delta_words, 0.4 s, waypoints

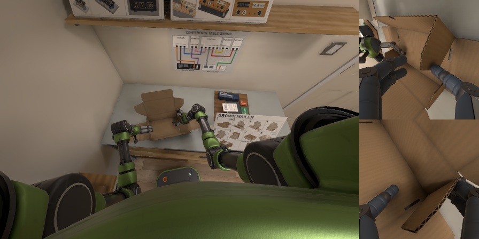R -36 860 473, -65 62 44, 28 -34 90, 69, tips 0 -43 145, 12 43 147, -12 43 146. L -219 802 332, 68 66 30, -69 72 -1, 39, tips 0 28 146, 12 -28 147, -12 -28 146. Base. Camera 892, 0 88 47, 100 0 0

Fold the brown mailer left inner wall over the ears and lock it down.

R left 1 down 16 near 9 tipright 2 open 30t500470496i500500501m500500500 L left 108 down 10 away 3 tipnear 5 cw 1 tipright 2 open 1t500500500i500500500m500500500 B500500500
